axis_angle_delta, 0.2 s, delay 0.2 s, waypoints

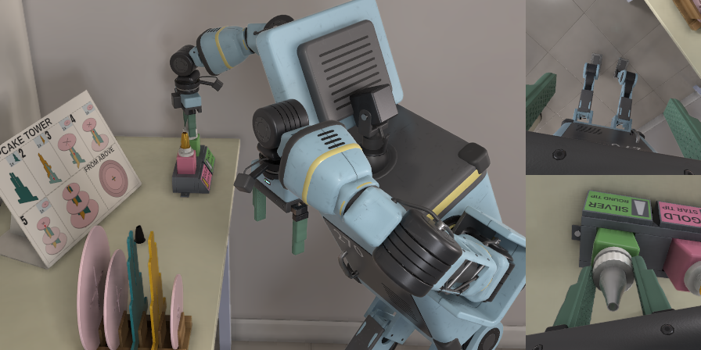R 121 -764 125, -1 1 -100, 23 97 0, 37. L 363 47 345, 0 0 -100, 0 -100 0, 110. Base. Camera 969 937 1096, -47 -72 -51, -84 54 0

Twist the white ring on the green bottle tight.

right position: 0.1 0.0 0.0; rotation: 0.18 0.01 -0.98 2.9; gripper: 5.3
left position: 0.0 0.0 0.0
base: 0.0 0.0 0.0
